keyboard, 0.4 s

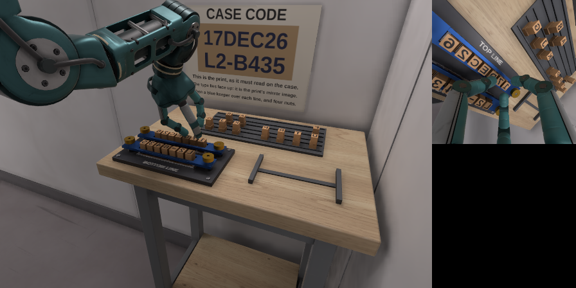R -58 280 565, 34 93 16, 94 -32 -14, 31, tips 0 -24 152, 20 12 152, -21 12 152. Base. Camera 354, -1 50 87, 100 1 0

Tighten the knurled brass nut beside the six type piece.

> a27 w11 k1 q47 l14 x1
